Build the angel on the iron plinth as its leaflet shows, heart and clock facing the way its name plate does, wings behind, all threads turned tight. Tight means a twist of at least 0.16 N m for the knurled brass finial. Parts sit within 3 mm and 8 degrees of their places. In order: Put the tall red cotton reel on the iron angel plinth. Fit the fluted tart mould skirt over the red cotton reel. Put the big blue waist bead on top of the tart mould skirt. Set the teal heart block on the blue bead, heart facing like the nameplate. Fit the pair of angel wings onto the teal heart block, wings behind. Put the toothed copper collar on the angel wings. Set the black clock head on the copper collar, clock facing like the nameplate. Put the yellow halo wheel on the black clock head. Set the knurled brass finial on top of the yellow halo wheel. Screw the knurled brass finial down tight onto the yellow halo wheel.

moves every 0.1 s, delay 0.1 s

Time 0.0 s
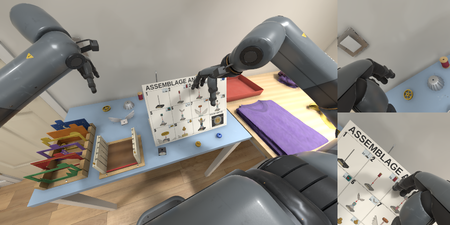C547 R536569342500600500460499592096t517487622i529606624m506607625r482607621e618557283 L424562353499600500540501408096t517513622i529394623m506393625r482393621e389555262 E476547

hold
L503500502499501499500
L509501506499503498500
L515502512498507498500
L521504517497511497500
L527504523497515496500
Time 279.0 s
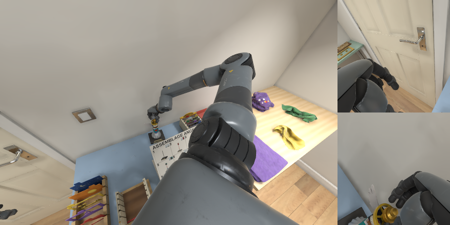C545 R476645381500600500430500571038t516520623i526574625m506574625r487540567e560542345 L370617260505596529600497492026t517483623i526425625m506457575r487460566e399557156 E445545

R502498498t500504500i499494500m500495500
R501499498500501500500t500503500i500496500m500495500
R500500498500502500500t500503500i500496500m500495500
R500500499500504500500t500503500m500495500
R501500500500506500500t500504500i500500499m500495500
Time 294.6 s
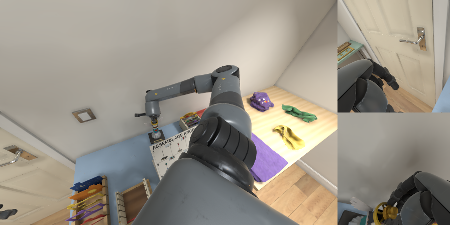C545 R476645381500600500501500600020t515528623i525566625m506563624r487541558e554553348 L370617260505596529600497492026t517483623i526425625m506457575r487460566e398557156 E445545

Rr500501498
Rm500497499r500501499
hold
hold
R500500500500501500500t503510498i499493498m500499500
R500500499500502500500t503511498
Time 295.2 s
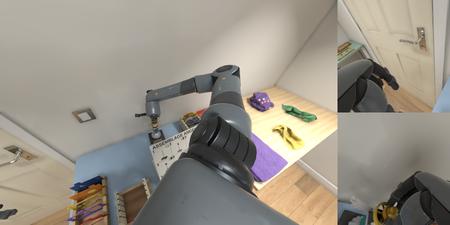C545 R476645381500600500496500600019t516528623i525566625m506562623r486543557e555553348 L370617260505596529600497492026t517483623i526425625m506457575r487460566e399557156 E445545

R500500499500505500500t503512497m500498499
R500500499500508500500t503512497i499491498m500497499
R499500500500509500500t503514496i499490497m500496498
R499500500500509500500t504516496i499489497m500495498
R500499499500507500500m500494498
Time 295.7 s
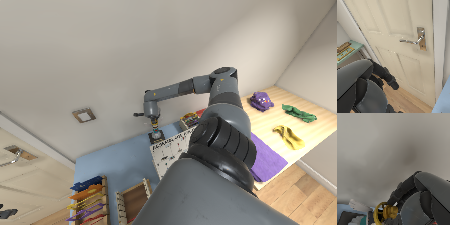C545 R476645381500600500508500600019t515529623i525566625m506563624r486543557e553555349 L370617260505596528600497492026t517483623i526425625m506457575r487460566e399557156 E445545

R500500499500505500500t505516495
R500500500500504500500
R500499500500498500500
hold
hold
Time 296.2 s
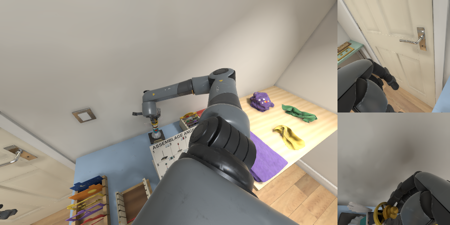C545 R476645381500600500511500599019t515529623i525566625m506563624r486543557e553556349 L370617260505596529600497492026t517483623i526425625m506457575r487460566e399557156 E445545

hold
Rt506516496
R500500500500502500500
R500500499500505500500
R500499499500507500500
R501500499500507500500
R501500499500506500500
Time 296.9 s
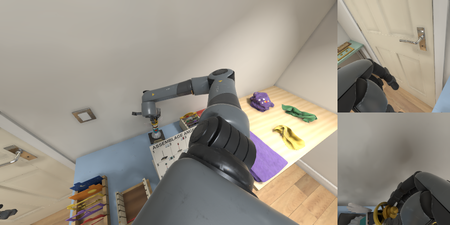C545 R476645380500600500517500599019t516529623i525566625m506563624r486543557e552557349 L370617260505596528600497492026t517483623i526425625m506457575r487460566e399557156 E445545

hold
hold
hold
R501500500500503500500t504520494i499487496m500492497
R500500500500506500500t504521493m500491496
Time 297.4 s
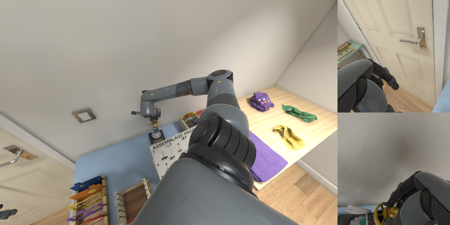C545 R476645380499600500522500598019t517529623i525566625m506563624r486543557e551558349 L371617260506596528600497492026t517483623i526425625m506457575r487460566e399557156 E445545

R500500500500508499500
R501499499500507499500
R501499499500505500500
hold
hold
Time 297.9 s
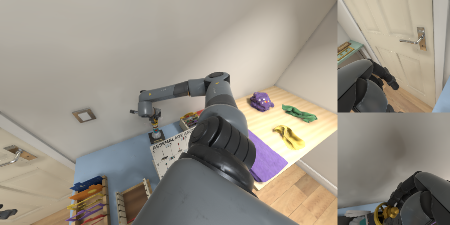C545 R476645380500600500532500595019t516529623i525565625m506564624r486543557e550560350 L371617260506596528600497492026t517483623i526425625m506457575r487460566e399557156 E445545

R501500499500502500500
R500500500500504500500
R500499500500505500500
R501499499500505500500
R501500499
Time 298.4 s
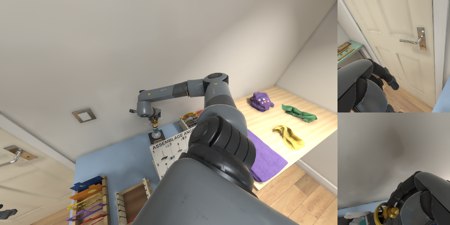C545 R476645381500600501536500593019t516529623i525565625m506564624r486543557e548561350 L371617260506596528600497492026t517483623i526425625m506457575r487460566e399557156 E445545

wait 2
Rt503511497i499494498m500495498
Rt500499500i500499500m500499500
Ri500501500m500501500
Rt500499500i500502500m500501500
Rt500499500i500502500m500502500
Rt500498500i500502500m500503500
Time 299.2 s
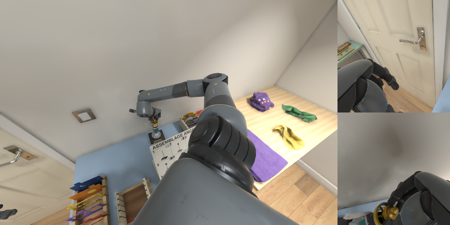C545 R476645381500600501538500592023t515527623i525568625m506566624r486543557e548561350 L370617260505596528600497492026t517483623i526425625m506457575r487460566e399557156 E445545

Rt501492500i501508500m500508500r500499504
Rt501492500i501509499m500509500r500498506
Ri501506499r500498507
Ri500501500r500499505
Rr500500504
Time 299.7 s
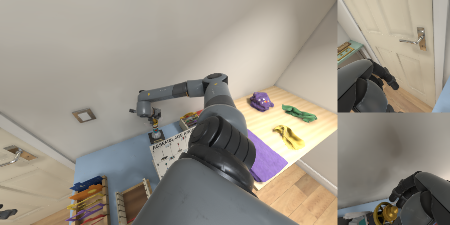C545 R476645381500600501538500592040t516519623i526576624m506575624r487540563e548561350 L371617260505596529600497492026t517483623i526425625m506457575r487460566e399557156 E445545

hold
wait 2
R500499500t501505500i499495500m500495500
R499498501
Ri499494500m500495500
R500500500t500504500i499494500m500495500
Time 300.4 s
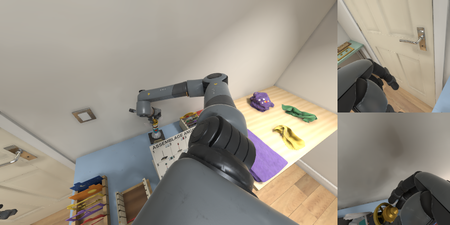C545 R476645381500600501538500592032t517522623i526571625m506571625r487541566e548561350 L370617260505596529600497492026t517483623i526425625m506457575r487460566e399557156 E445545

Ri499494500m500495500
Rt500503500i499494500m500495500
Rt500504500i500499500m500495500
Rt500504500m500495500
R500500499500501500500t500499500i500497499m500499500
R500500499500504500500t501507498i499492498m500496498r500500499
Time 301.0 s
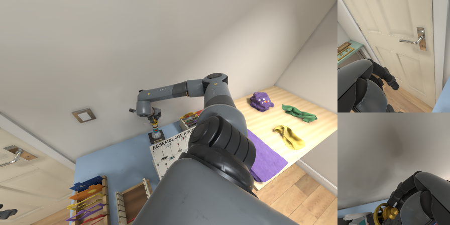C545 R476645381500600501538500592022t517527624i525566625m506564625r487541566e548561350 L370617260505596528600497492026t517483623i526425625m506457575r487460566e399557156 E445545

R500500499500507500500t501514496i499489497m500493497r500500497
R500500499500508500500t502518495i499488497m500491496
R500499499500509500500t502519494i499487496m500490496r500500497
R500499499500509500500t503521494i499486496r500500497
R500499499500508500500
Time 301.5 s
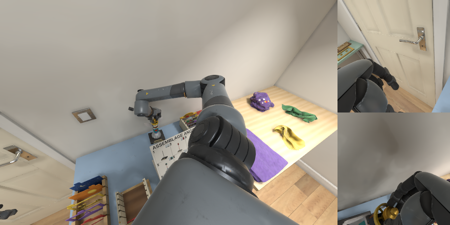C545 R476645381500600501550500587019t515528623i525564625m506564624r487541563e546563350 L371617260506596528600497492026t517483623i526425625m506457575r487460566e399557156 E445545

R500499499500505500500t505521494m500490496r500500497
Rt506521493
Rr500501497
hold
R500500499
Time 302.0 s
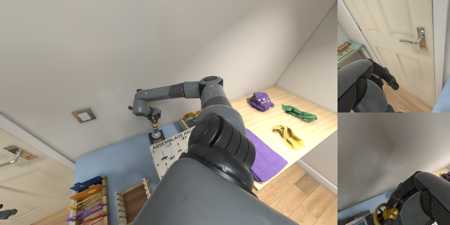C545 R476645381500600501555500584019t515528623i525565625m506563624r487541558e544565351 L370617260505596528600497492026t517483623i526425625m506457575r487460566e399557156 E445545

Rr500501499
R500500499500502500500
R500500500500505500500
R500500500500507500500
R500499500500507500500t507520494
R500499500500507500500
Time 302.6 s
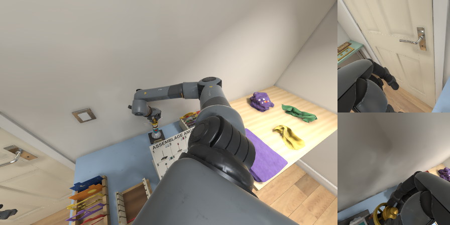C545 R476645381500600501561500579019t515529623i525565625m506563624r486542557e543565351 L370617260505596529600497492026t517483623i526425625m506457575r487460566e399557156 E445545

R499500500500507500500
R499500500500506500500
hold
hold
R500500499
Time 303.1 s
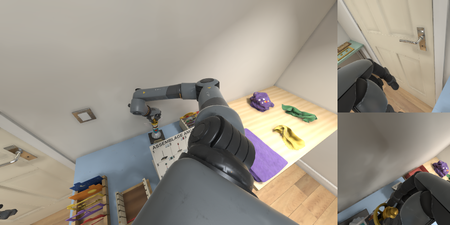C545 R476645381500600501567500574019t518528623i525564625m506563624r486542557e542567351 L370617260505596528600497492026t517483623i526425625m506457575r487460566e399557156 E445545

hold
R500500499500502500500
R500500499500504499500
R500500500500505499500
R500500499500505500500
R501499499500505500500
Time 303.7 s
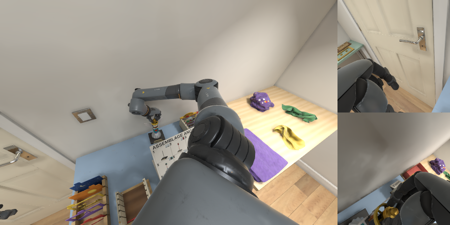C545 R476645381500600501571499571019t518528623i525564625m506563624r486542557e541568351 L371617260505596528600497492026t517483623i526425625m506457575r487460566e399557156 E445545

R501500499500505500500
R501500499500504500500
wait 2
Rt502511497i499493498m500495498
Rt501500500i500499500m500499500
Rt500499500i500501500m500501500
Rt500499500i500502500m500501500
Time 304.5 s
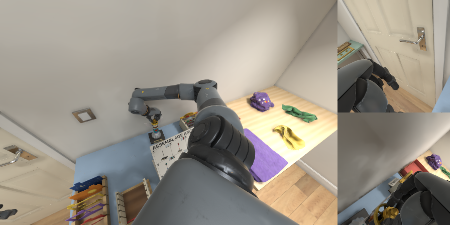C545 R476645381500600501575500566020t517527623i525564625m506564624r486542557e540568351 L371617260506596528600497492026t517483623i526425625m506457575r487460566e399557156 E445545

R500500499t500499500i500502500m500502500
Rt500498500i500502500m500503500
Rt500492500i501510499m500509500r500499503
Rt500492500i501511499m500509500r500499505
Ri501507499r500499505
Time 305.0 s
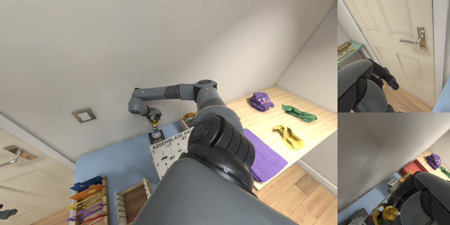C545 R476645381500600501575500566029t517523623i526570625m506569625r487542558e540569351 L371617260505596529600497492026t517483623i526425625m506457575r487460566e399557156 E445545

Rt500498500i500501500m500503500r500499505
Rr500499505
hold
hold
hold
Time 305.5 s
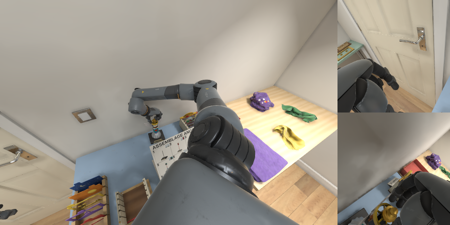C545 R476645381500600501575500566041t517518623i526576625m506575625r487540566e540569351 L371617260505596529600497492026t517483623i526425625m506457575r487460566e399557156 E445545

R500493500
R500486500
R501480500
R503476499
R508475494500501500500
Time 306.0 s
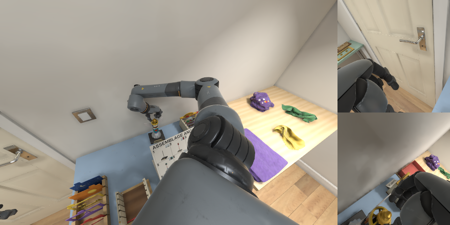C545 R476638381500600501575500566041t517518623i526576625m506575625r487540566e541566351 L371617260506596528600497492026t517483623i526425625m506457575r487460566e399557156 E445545

R516477490
R524477486499502500500
R529475484499502500500
R527476484500502500500
R523479486
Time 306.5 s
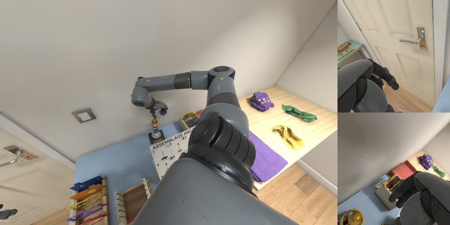C545 R487625374500600501577500564041t517518623i526576625m506575625r487540566e550554350 L370617260506596529600497492026t517483623i526425625m506457575r487460566e399557156 E445545

R516485490
R510490494
R505495497499501499500
hold
hold
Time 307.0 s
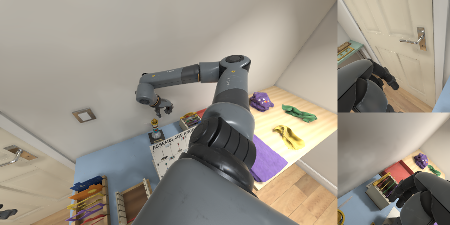C545 R494619370500600501578500563041t517518623i526576625m506575625r487540566e557544347 L371617260506596529600497492026t517483623i526425625m506457575r487460566e399557156 E445545

hold
hold
R500500500
hold
hold
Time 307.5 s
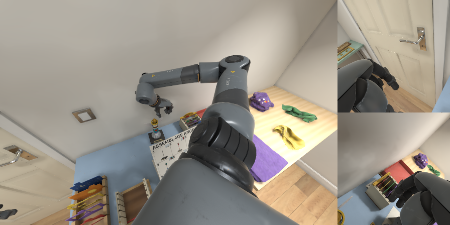C545 R494619371500600500578500563041t517518623i526576625m506575625r487540566e557544347 L370617260505596529600497492026t517483623i526425625m506457575r487460566e399557156 E445545

hold
hold
hold
hold
hold
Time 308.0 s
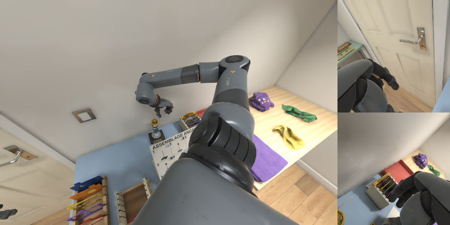C545 R494619371500600500578500563041t517518623i526576625m506575625r487540566e557544347 L370617260505596528600497492026t517483623i526425625m506457575r487460566e399557156 E445545

done
